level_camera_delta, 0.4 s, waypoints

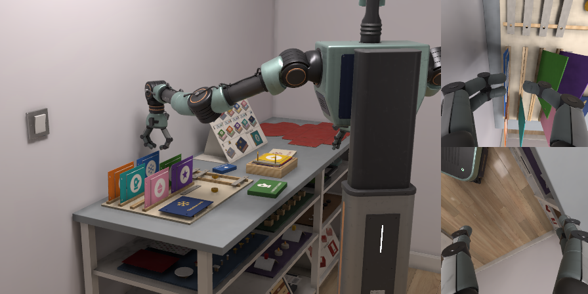R 552 670 2382, 3 100 0, -49 1 87, 126, tips 0 -81 142, 12 79 144, -12 80 143. L -249 594 2145, -2 100 1, 88 2 -47, 24, tips 0 21 129, 12 -20 131, -12 -20 131. Base. Camera 741, 0 26 96, 100 0 0

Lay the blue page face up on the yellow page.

R500501501500501500499t500500500i500500500m500499500 L481530510500500500493t500495498i500503499m500503499 B500500500
